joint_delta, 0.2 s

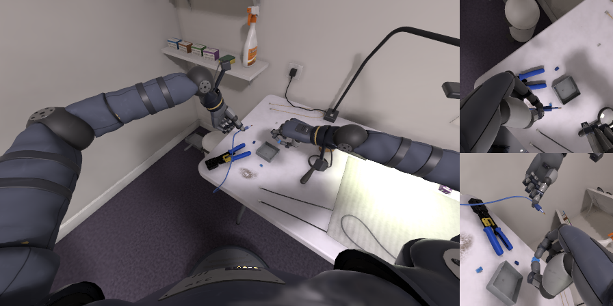R joints 59 80 -74 124 66 -21 -2, 500 -229 892, 42 15 -90, 56 73 38, 0, tips 18 35 106, 19 56 108, 7 45 63, -10 43 56, -22 42 51. L joints 87 18 -85 86 90 -69 115, 538 -90 936, -32 -74 -59, -61 -31 73, 0, tips 14 -41 124, 17 -53 126, 7 -45 62, -10 -43 56, -22 -42 51. Torso joints 615. Base. Head -6 52. Camera 125 -8 1319, 62 -6 -78, -10 -100 0

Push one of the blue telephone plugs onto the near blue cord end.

R432476580514229491781501t501507497i501494496m500500500r500500500l501500500 Lt503489496i501511496m500500500r500500500l500500500 B500500500
